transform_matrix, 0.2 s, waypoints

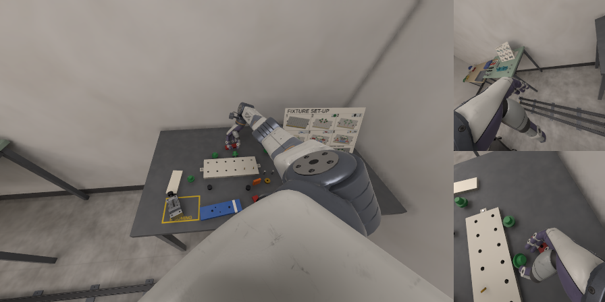R 495 -504 49, -58 38 -72, 81 21 -54, 39, tips 15 20 124, 23 74 126, 6 74 126, -10 41 66, -21 40 59. L 332 511 484, 0 0 -100, -100 0 0, 96, tips 15 12 123, 21 -106 124, 4 -106 125, -13 -107 122, -28 -104 102. Base. Head -45 50. Camera 104 -55 722, 45 -45 -77, -71 -71 0
right matrix: 0.055 0.814 -0.578 0.495 0.902 0.207 0.379 -0.504 0.429 -0.542 -0.723 0.049; gripper: 0.039; thumb: 0.015 0.020 0.124; index: 0.023 0.074 0.126; middle: 0.006 0.074 0.126; ring: -0.010 0.041 0.066; little: -0.021 0.040 0.059
left matrix: 0.000 -1.000 0.000 0.332 -1.000 0.000 0.001 0.511 -0.001 0.000 -1.000 0.484; gripper: 0.096; thumb: 0.015 0.012 0.123; index: 0.021 -0.106 0.124; middle: 0.004 -0.106 0.125; ring: -0.013 -0.107 0.122; little: -0.028 -0.104 0.102
base: 0.000 0.000 0.000
head: -0.784 0.874

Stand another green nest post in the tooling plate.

right matrix: 0.057 0.815 -0.577 0.495 0.902 0.205 0.379 -0.504 0.427 -0.542 -0.724 0.049; ring: -0.010 0.041 0.065; little: -0.022 0.039 0.059
left matrix: 0.000 -1.000 -0.001 0.332 -1.000 0.000 0.001 0.511 -0.001 0.001 -1.000 0.484
base: 0.000 0.000 0.001
head: -0.781 0.874
